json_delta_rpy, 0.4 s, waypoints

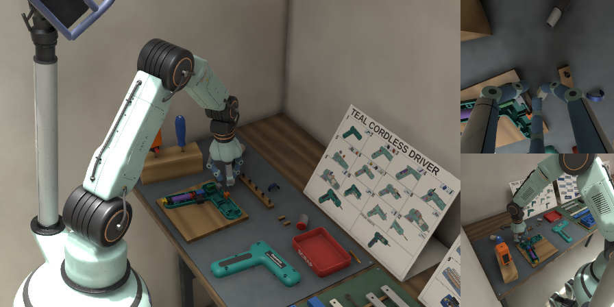R 432 200 36, 5 -4 -100, 63 -78 7, 22, tips 0 -24 146, 15 8 147, -14 8 147. Base. Camera -339 -1124 1263, 41 69 -59, 86 -51 0

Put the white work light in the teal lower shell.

{"arm": {"position": {"x": -49.5, "y": -48.5, "z": 27.7}, "rotation": {"roll": 0.3, "pitch": -0.8, "yaw": 27.1}, "grip": 0.05, "thumb": {"thumb_x": 0.0, "thumb_y": 0.5, "thumb_z": 0.0}, "index": {"index_x": -12.4, "index_y": -1.1, "index_z": -5.0}, "middle": {"middle_x": 11.9, "middle_y": -1.3, "middle_z": -4.6}}, "base": {"forward": 0.0, "left": 0.1, "turn_left": 0.0}}
